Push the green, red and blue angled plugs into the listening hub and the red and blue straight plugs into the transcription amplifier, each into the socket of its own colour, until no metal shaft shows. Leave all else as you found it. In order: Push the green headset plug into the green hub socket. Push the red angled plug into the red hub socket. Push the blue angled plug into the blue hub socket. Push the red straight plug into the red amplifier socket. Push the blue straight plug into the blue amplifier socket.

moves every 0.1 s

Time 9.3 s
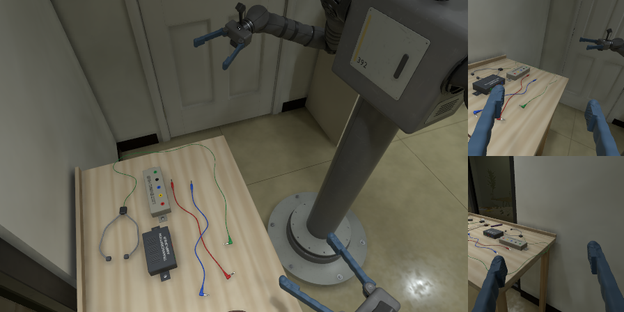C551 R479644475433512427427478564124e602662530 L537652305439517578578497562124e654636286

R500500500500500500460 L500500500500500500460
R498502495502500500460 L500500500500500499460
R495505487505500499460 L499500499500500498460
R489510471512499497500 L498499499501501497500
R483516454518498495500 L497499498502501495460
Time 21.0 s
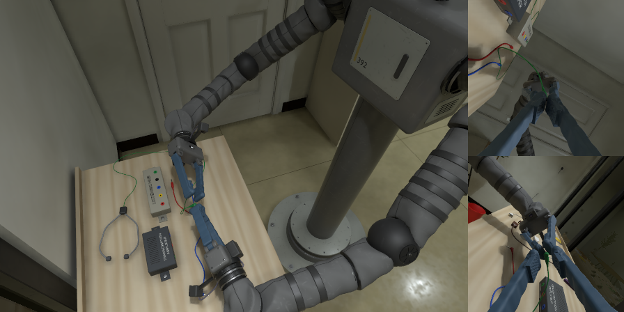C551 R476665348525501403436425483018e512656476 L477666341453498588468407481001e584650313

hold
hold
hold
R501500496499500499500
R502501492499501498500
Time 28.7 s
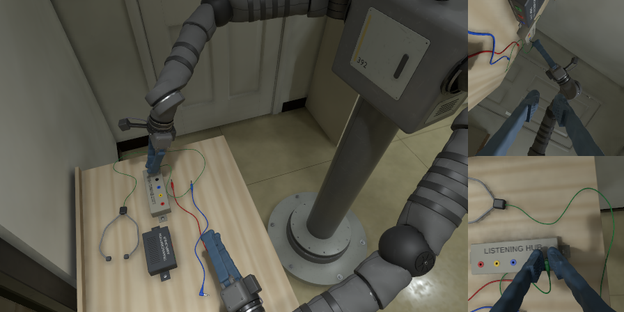C551 R437686385470594483459504591006e488603470 L487667323453496588467408479022e586645306

R500508500
R500508499
hold
hold
hold
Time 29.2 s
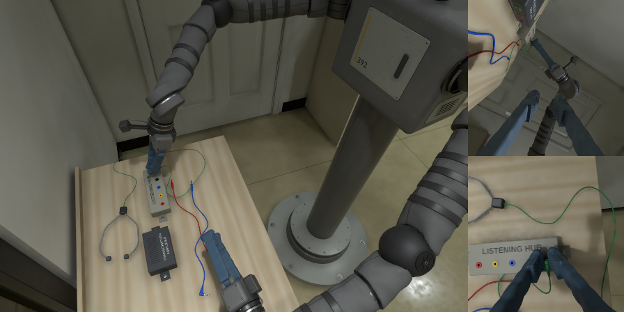C551 R437687385470594483459503591006e488603470 L487667324453496588467408479022e586645306

R500508500
R500510500
R500512500
R500513500
hold
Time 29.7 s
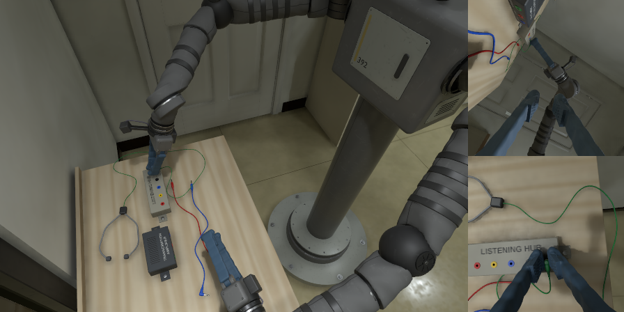C551 R437688385470594483459504591006e488604470 L487666324453496588467408479022e586645306

hold
hold
R500506500
R500503500
R500501500
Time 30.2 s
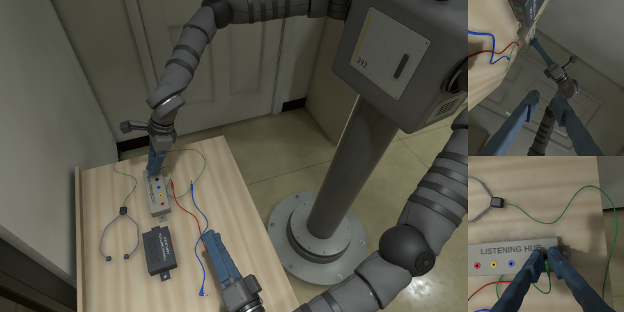C551 R437688385470594483459504591006e488604470 L487667323453496588467408479022e586645306

R500500499
hold
hold
R500499499500500500510
R500499500500500500508
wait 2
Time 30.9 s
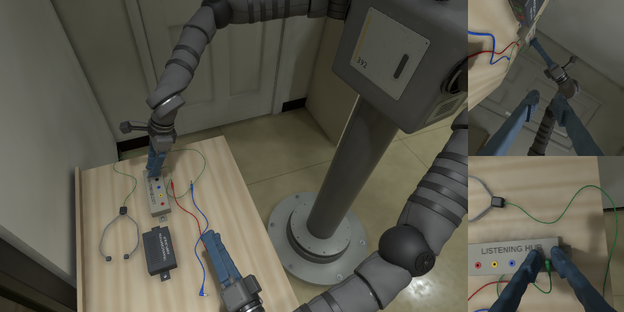C551 R437688385470594483459503591016e488604470 L487667323453496588467408479022e586645306

R500499500 L500501499
R501495500 L501503499497499496500
R503490500 L501506498494497492500e518510495
R509480497497498498500 L503510497489493484500
R517472491493495495500 L505513495485489478500
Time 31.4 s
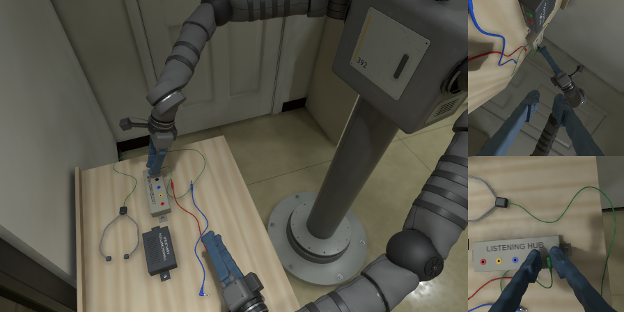C551 R439684384471594481458505591014e488602471 L487669323450508586458411484022e591648305

R530467482487490491500 L507516493482485473500
R541465474481487488500 L508517493481482471500
R549464467477484485500 L508518493481480471500
R553464464474482484500 L508518493481479471500
R555463463472481484500 L508519493481477472500
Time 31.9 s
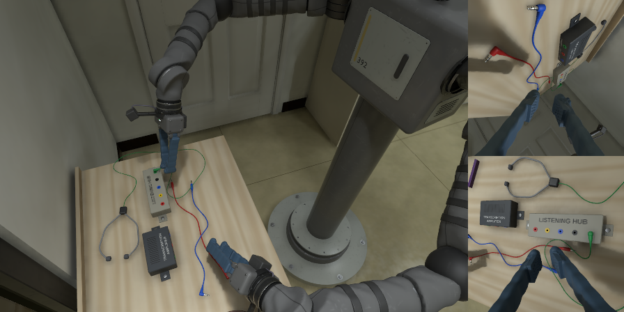C551 R456670373493588453446536576014e488603481 L490677320443551565428431491022e608648296

R555461463471481484500 L508518492480476473500e510484484
R555460463470482484500 L509518492480474474500
R555460463470483485500 L509518491480473475500
R555461463470483485500 L509518491479472477500
R555461464469483485500 L509517491478471479500
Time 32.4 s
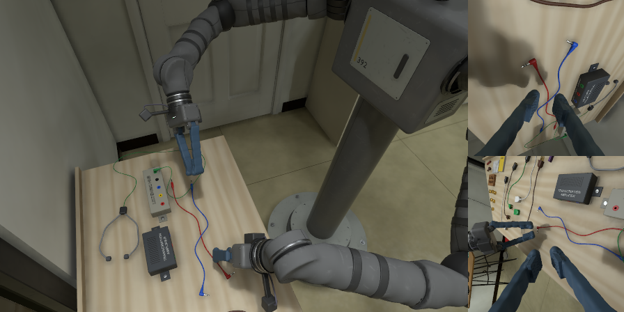C551 R478655359524562425442571540014e491614486 L494684317451583526413455478022e609642291

R554461465469484486500 L509516490478471481500e472480498
R550463467470486486500 L509514491479472483500e466472497
R541469473475488489500 L508511492482476487500e467469497
R530477480481491491500 L506508493486482491500e472471497
R519486488 L504505495491489495500
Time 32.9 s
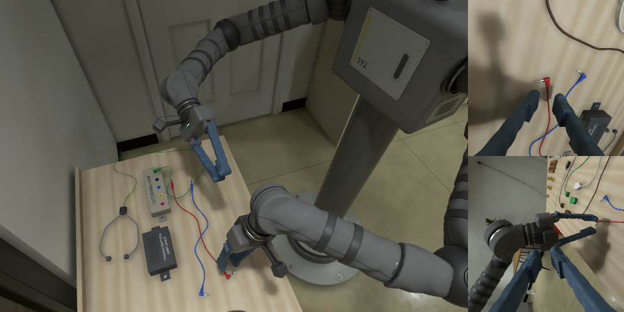C551 R495642348545529416451587504014e495629481 L497689314465593490416464459022e598632290

R510494494494498497500
L501501499
hold
hold
L499502500502499496495
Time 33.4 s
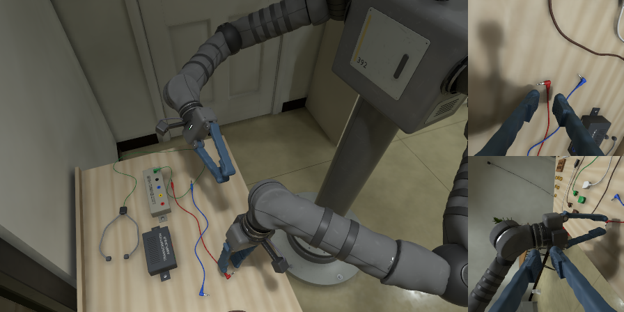C551 R497641347547526415452588500014e496632480 L497690314467593486417464458022e596630290

L498504499504497493500e485490503
L496507498507493487500e473483507
L494509496510491482500
L493511496511490479500
L493512496510490479500
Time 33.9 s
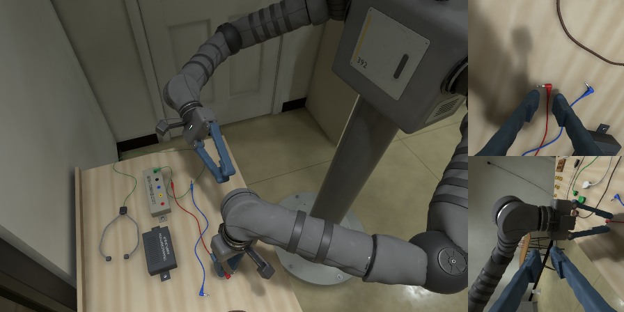C551 R497641347547526415452588500014e496632480 L495693313488599495416487447017e586625293

L495513498507492484500
L497513499505495490500
L499511500502497495500
L500509500
hold
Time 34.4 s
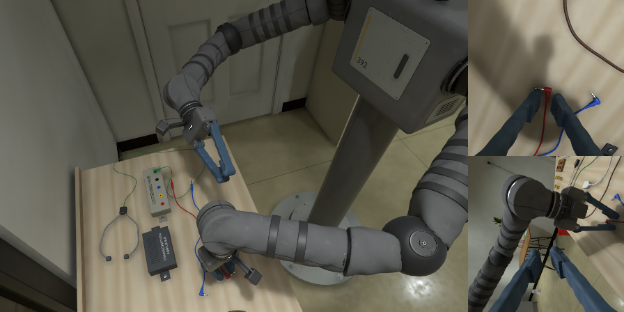C551 R497641347547526415452588500014e496632480 L494697312500600500419500441017e577624300

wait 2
L500504500500500500492
L500504500500500500492
L500504500500500500492
hold
L500504500500500500493
L500503501500500500497
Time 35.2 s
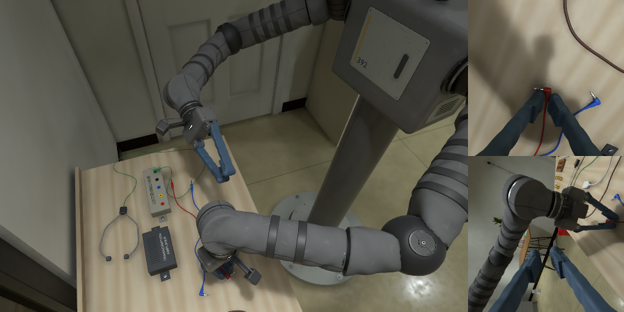C551 R497641347547526415452588500014e496632480 L494697312500600500419500441008e576624300

hold
hold
hold
L501503501
hold
